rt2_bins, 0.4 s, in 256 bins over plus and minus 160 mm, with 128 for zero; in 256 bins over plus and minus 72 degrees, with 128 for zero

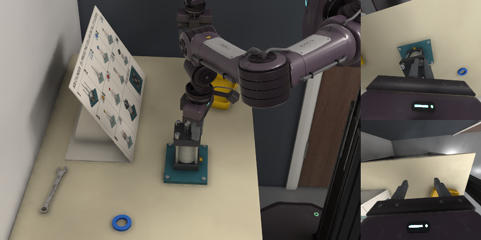R 436 -327 947, 0 0 -100, -100 0 0, 69. L 413 185 995, 0 0 -100, 32 95 0, 12. Base. Camera 424 1305 1995, 2 -76 -65, -100 -4 2

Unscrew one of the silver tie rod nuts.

0 128 128 128 128 128 128 94 128 128 128 128 128 173 192 128 128 128
